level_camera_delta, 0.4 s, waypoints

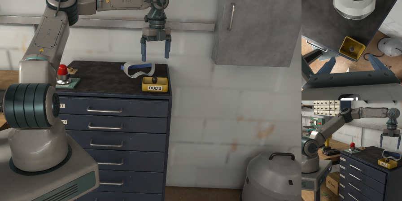R 30 283 1031, 0 100 0, 85 0 53, 104. Base. Camera 425, 1 43 90, 100 -3 0

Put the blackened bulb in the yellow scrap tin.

R500481500500500500506 B500500500
